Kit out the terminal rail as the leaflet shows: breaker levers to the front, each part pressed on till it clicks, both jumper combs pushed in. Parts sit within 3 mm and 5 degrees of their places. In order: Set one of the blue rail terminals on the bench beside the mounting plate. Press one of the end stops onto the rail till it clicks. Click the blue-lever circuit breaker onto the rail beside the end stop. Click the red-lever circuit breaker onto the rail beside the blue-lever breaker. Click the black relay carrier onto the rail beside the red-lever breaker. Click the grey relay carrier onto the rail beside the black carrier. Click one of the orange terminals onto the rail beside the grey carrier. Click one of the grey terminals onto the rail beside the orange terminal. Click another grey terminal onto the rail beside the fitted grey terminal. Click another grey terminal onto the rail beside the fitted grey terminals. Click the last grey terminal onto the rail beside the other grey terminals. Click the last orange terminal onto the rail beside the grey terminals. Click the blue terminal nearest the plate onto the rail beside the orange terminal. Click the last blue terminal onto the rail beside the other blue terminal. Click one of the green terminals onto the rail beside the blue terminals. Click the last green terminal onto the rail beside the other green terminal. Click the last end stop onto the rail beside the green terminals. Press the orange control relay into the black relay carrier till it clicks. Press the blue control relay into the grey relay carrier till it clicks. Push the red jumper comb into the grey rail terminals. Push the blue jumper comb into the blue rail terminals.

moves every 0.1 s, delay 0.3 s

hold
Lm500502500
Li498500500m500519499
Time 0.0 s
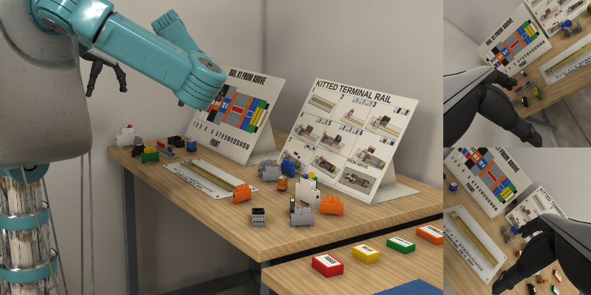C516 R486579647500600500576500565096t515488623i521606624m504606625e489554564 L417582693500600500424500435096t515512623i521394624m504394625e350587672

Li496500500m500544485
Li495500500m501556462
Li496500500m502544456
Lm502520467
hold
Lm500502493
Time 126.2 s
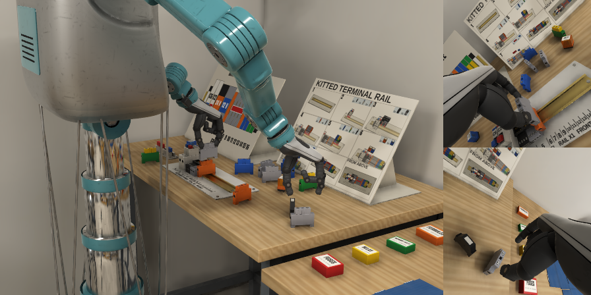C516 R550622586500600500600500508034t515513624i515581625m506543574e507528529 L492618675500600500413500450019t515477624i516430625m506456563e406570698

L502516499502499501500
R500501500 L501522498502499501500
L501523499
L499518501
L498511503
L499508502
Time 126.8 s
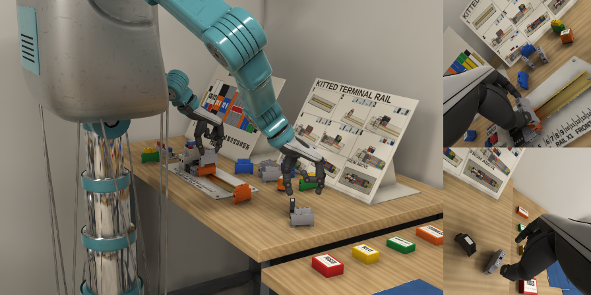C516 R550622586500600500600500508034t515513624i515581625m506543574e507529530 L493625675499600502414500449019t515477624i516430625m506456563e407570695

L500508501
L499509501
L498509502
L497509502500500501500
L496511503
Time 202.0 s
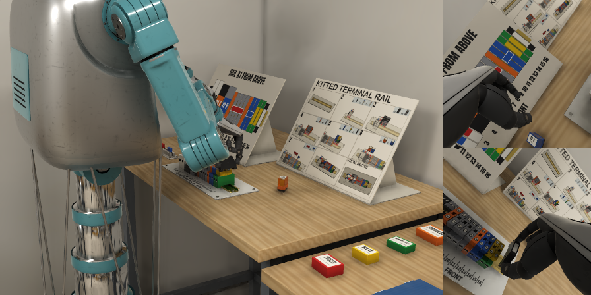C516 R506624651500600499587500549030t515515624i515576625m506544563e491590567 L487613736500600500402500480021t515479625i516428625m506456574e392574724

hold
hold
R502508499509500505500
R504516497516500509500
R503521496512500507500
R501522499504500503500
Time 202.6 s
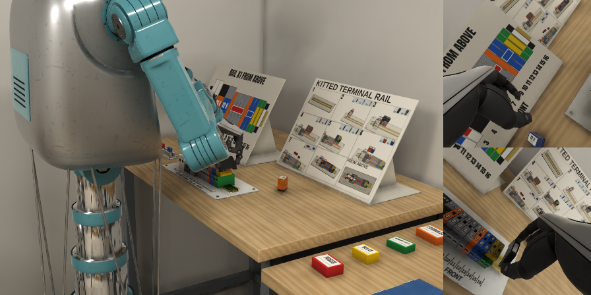C516 R506627651495600508587500550030t515515624i515576625m506544563e491590564 L487614736500600500402500480021t515479625i516428625m506456574e392574724

R499518502e499500499
R498512503
R500508501
R499508500
R499505500
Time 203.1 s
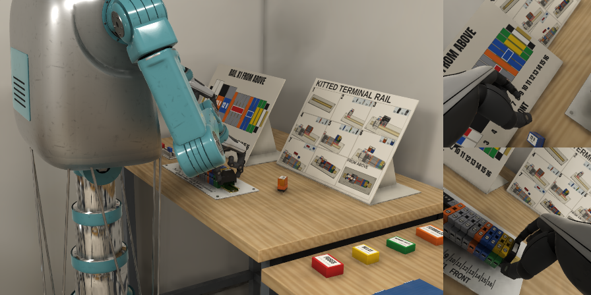C516 R506635652491599515587500549030t515515624i515576625m506544563e489590558 L487614736500600500402500480021t515479625i516428625m506456574e392574724

R500504499
hold
hold
hold
Rt500511499i501490499
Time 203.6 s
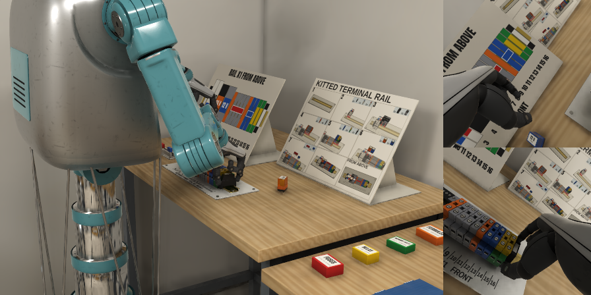C516 R506637652491598515587500550030t515515624i515576625m506544563e488590558 L487613736500600500402500480021t515479625i516428625m506456574e392574724

Rt500501500i500499500
Rt500499500i500501500
Rt500498500i500501500
Rt500498500i500502500
Rt500498500i500502500
Rt500497500i500503500
Rt500498500m500500502
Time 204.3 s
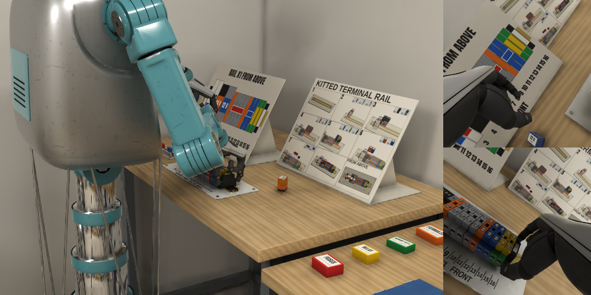C516 R506638651491598515587501549033t515513624i515579625m506544563e488590558 L487614736500600500402500480021t515479625i516428625m506456574e392574724

Rt500499500i500502500m500499506
Rm500500506
R500497500m500500506
R500493500m500500506
R500490500t500505500i500495500m500500505
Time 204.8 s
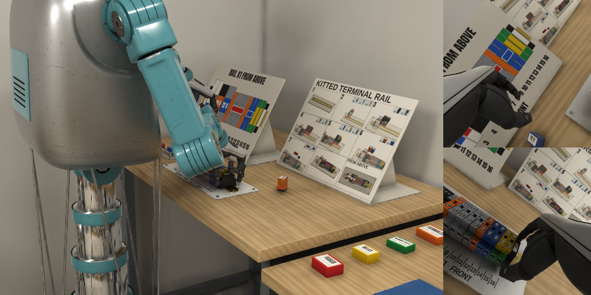C516 R506638651491599515587501549037t515511624i515582625m506543568e488590558 L487614736500600500402500480021t515479625i516428625m506456574e392574724

R500489501
R500492501i500496500
Ri500497500
R500499500t501509499i501491499m500500498
Rt500504500i500497500m500500501
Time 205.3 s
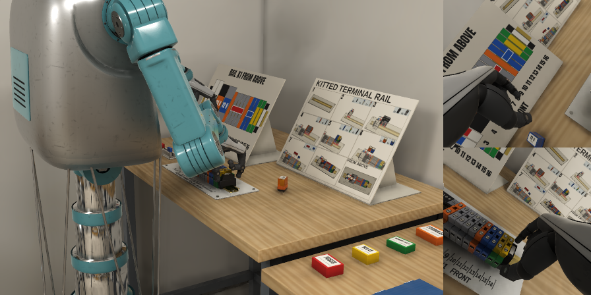C516 R506634652491599515587500549032t515514624i515578625m506544574e489590558 L487614736500600500402500480021t515479625i516428625m506456574e392574724

Rt500504500i500496500m500500501
Rm500500501
Rt500506499i500493499m500500499
Rt500501500i500499500m499500500
Rt500504499i500496499
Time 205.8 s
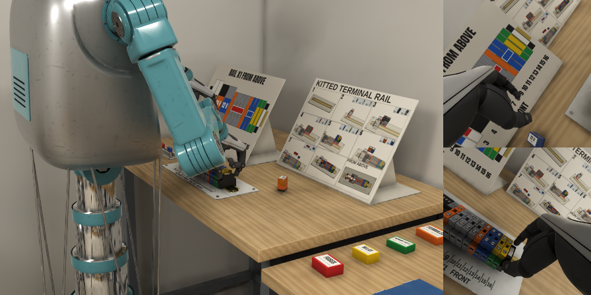C516 R506633652491599515587501549023t515520624i515572625m506544574e489590559 L487614736500600500402500480021t515479625i516428625m506456574e392574724

Rt500499501i500502501m500500501
R500503500
R500505500
R500506500
R499507500
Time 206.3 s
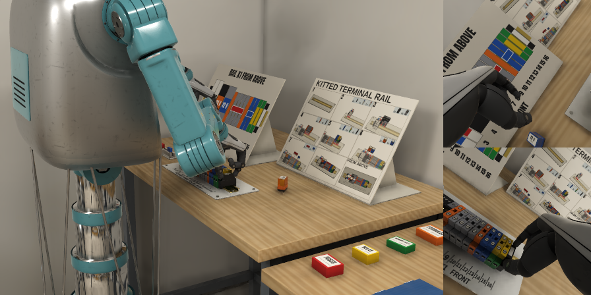C516 R506633652491599515587501549020t515522624i516571626m506544574e489590558 L487614736500600500402500480021t515479625i516428625m506456574e392574724

R499507499t500502499
R499509498499500501500
R499511498498500501500
R498512498i500500499
R498513497t499503500
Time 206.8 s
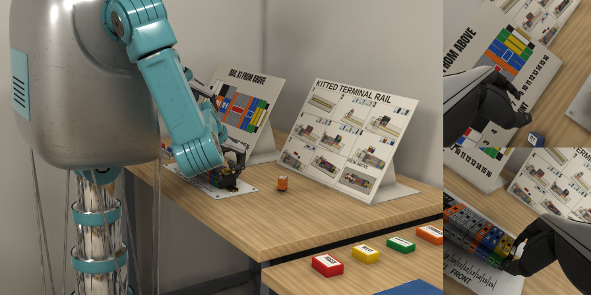C516 R506635652491598515587500550022t515521624i515572626m506544574e489590558 L487613736500600500402500480021t515479625i516428625m506456574e392574724

R498514497t500502500i500499500
Rt500506499i500493499m500500498
Rm500500497
hold
Ri501493500m500500497
R498512497t500505500i500495500
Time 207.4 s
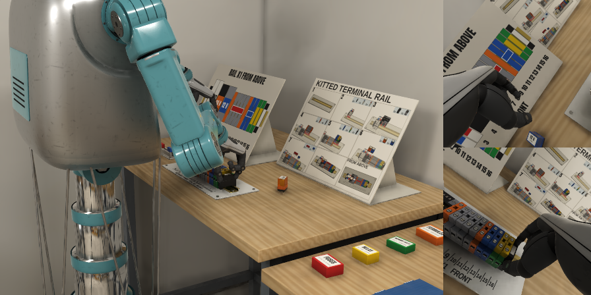C516 R506635652491598515587500550022t515520624i515571624m506544572e488590558 L487614736500600500402500480021t515479625i516428625m506456574e392574724

R499507498t500502500i500498500m500500501
R500502500t500499500i500501500
R501499500t500498500i500502500 L500500500
R501496500t500497500i500503500
R500488500t500497500i500503500
R501479500499501500500t500498500i500503500m500500501e507497504
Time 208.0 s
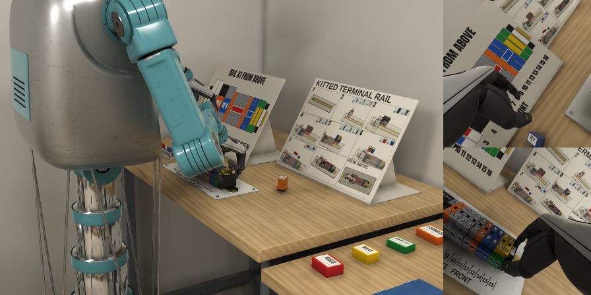C516 R506635652491599514587501550024t515519624i515572625m506544572e489590559 L487614736500600500402500480021t515479625i516428625m506456574e392574724

R504466500498503499500t500493500i500508500e511496509
R509457500497506498500t500488500i500513500m500500502e511496516
R517460500494512497500t500488500i500513500e510496526
R523469500492516496500
R521484500492515496500
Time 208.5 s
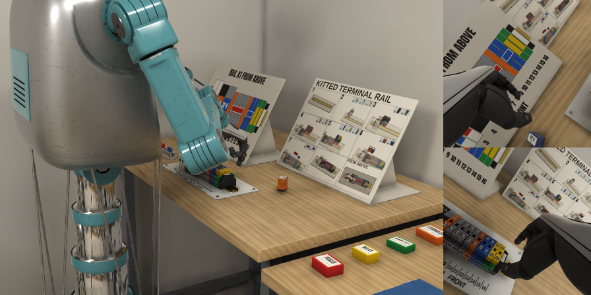C516 R508621652493599512589501545035t515512624i515581625m506544573e492589563 L487614736500600500402500480021t515479625i516428625m506456574e392574724

R516497499493512497500
R510504499496507498500
R506506500498503499500 L500500500
R502505500i500500501
hold
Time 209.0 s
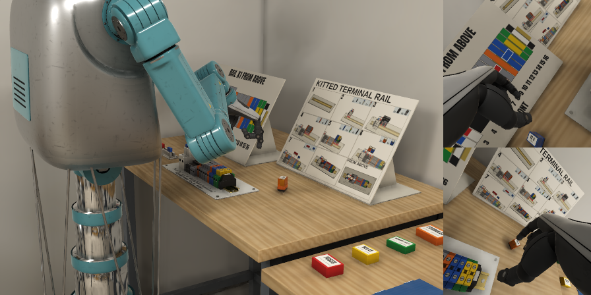C516 R518614651500600500597500523047t515504624i515589625m506544574e495587575 L487614736500600500402500480021t515479625i516428625m506456574e392574724

hold
R500500500
R500500500500501500500
Rt500498501i501503500m500500504
R500500500500500500500t500493501i502508500m499505522
Rt500488500i505514499m498528544
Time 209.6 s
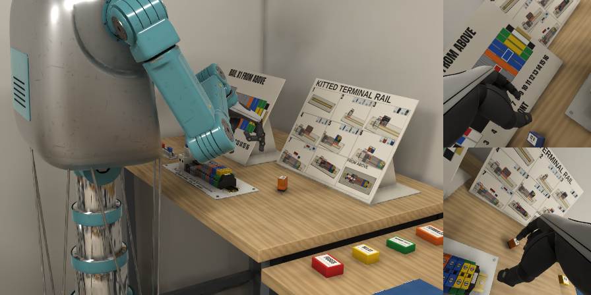C516 R519614651500600500598500522047t515504624i515589626m506544574e495587575 L487614736500600500402500480021t515479625i516428625m506456574e392574724

Rt500487499i505513499m497551545
Rt500490498i504509498m496553529
Rm501537510
Rm501520501
hold
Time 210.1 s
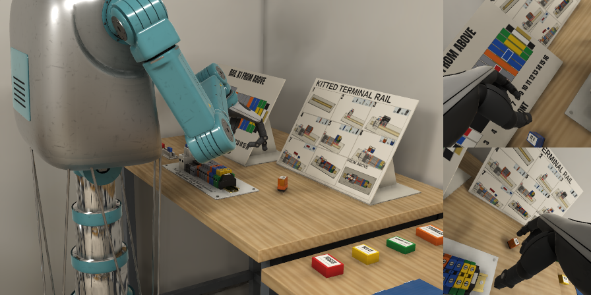C516 R519614651500600500598500522091t515490624i520605625m503586625e495587575 L487614736500600500402500480021t515479625i516428625m506456574e392574724

hold
R505500500500504500500t500510501i500498500m500495499
R511500499500508500500t500515502i500492500m500489500
R518500498500512500500t500516501i500492500m500489500
R522500498500515500500t500513500m500488500
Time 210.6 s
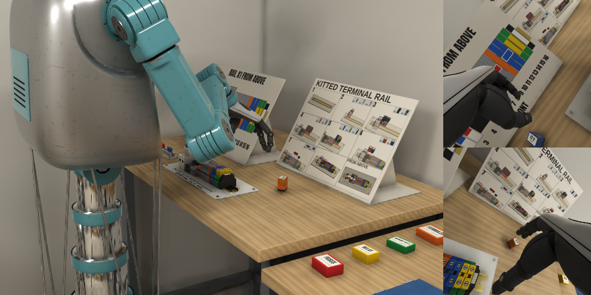C516 R519614651500600500598500520096t515489623i521601626m504605626e495587575 L487614736500600500402500480021t515479625i516428625m506456574e392574724

R521500499500514500500t500511500i500493499m500489500
R516500499500511500500t500512500i500491500m500488500
R510500499500507499500t500513500i500490500m500488500
R506500499500504499500t500510500i500490500m500488500
R503500499500502500500t500502500i500490500m500493500
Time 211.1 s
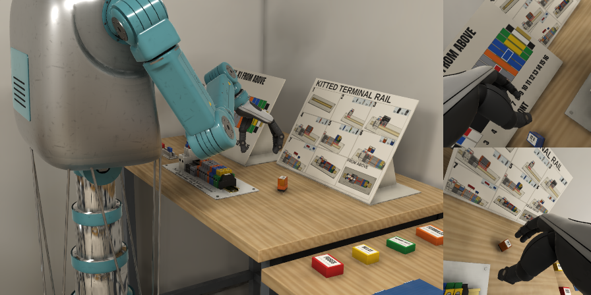C516 R529614650499600500600501498065t515509624i521590626m504588626e495586581 L487614736500600500402500480021t515479625i516428625m506456574e392574724

R501500500500501500500t500502500i500494500m500494500
Rt500502500i501494500
Rt500504499i500497499m500498499
Rt500501500m500499500
R500501503i500499500e506496500
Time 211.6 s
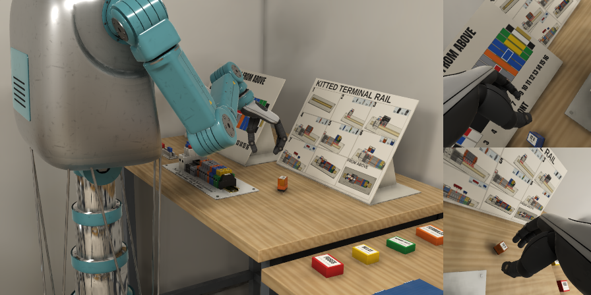C516 R531614649500600500600500492041t515519625i521575626m504574626e495586582 L487614736500600500402500480021t515479625i516428625m506456574e392574724

R499503508501500501500t500499500e513492502
R500507513502501502500e520486505
R502511514502503502500e526480506
R507514509501507502500e531474507
R515516499500511501500e532470506
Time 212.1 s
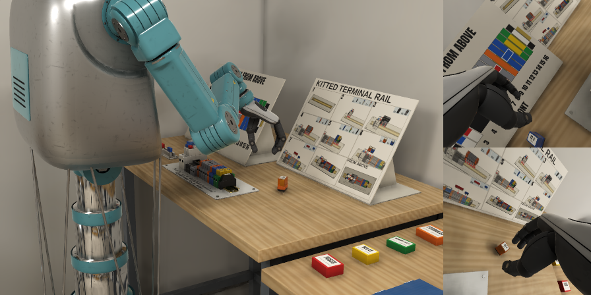C516 R531615652499600501600501492038t515520624i521573626m504573626e500582583 L487614736500600500402500480021t515479625i516428625m506456574e392574724

R522514490499515500500e530469504
R526510484499516499500e525471503
R524506484499514499500e518477502
R516502489499509499500e511486501
R506500496500504499500e505494501
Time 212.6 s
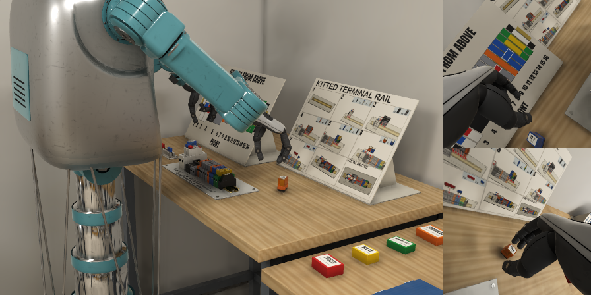C516 R538623652499600501596502473038t515520624i521573626m504573626e516567586 L487614736500600500402500480021t515479625i516428625m506456574e392574724

R501500499
hold
hold
R500506500499501501500t500504501i500496500m500496500
R500512500499502501500t500504499i500496499m500498499
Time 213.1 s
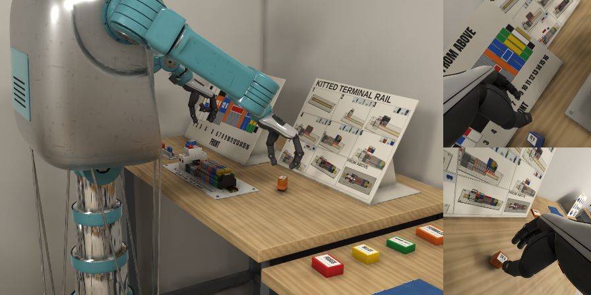C516 R544624648500600500593500462038t515520624i521573626m504573626e519563586 L487614736500600500402500480021t515479625i516428625m506456574e392574724

R500517500500502500500t500501500i500497500m500498500
R500519500500502500500t500504499i500497499m500498499
R500518500500501500500t501511498i500493498m500496499
R500515501t500503500i500497500m500496500
R500509500t500502501i500498501m500496501
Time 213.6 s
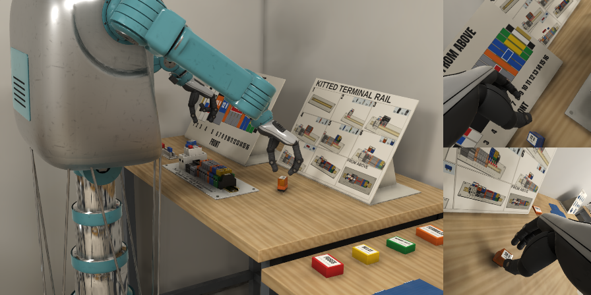C516 R544631648499600499591500459031t515523624i521569625m504570625e516566588 L487614736500600500402500480021t515479625i516428625m506456574e392574724

R500504500t499495501i500499501m500497501
R500502500i500496500m500495500
Ri500495500m500495500
Ri500495500m500495500
Ri500495500m500495500
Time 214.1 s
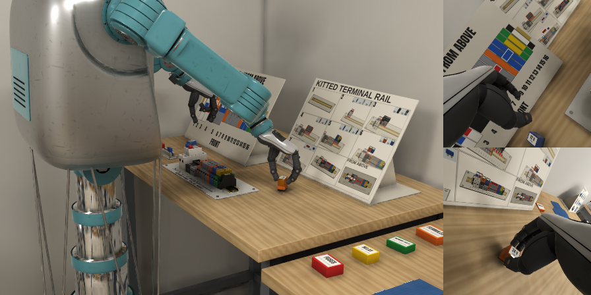C516 R544635648499600500591500459023t515526624i521564625m504565625e515567589 L487614736500600500402500480021t515479625i516428625m506456574e392574724

Ri500495500m500495500
Ri500495500m500494500
Rt501508499i500497499m500499499
Rt502517497i499493497m500498498
Rt502524494i499489495m500496497
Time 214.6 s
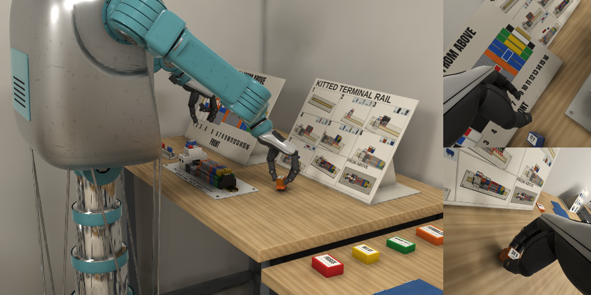C516 R544635648500600500591500459019t515524624i521558626m504558626e515567589 L487614736500600500402500480021t515479625i516428625m506456574e392574724

Ri499488495m500494497
Rt502522493i499485494m500491496
hold
R500495500
R499485500
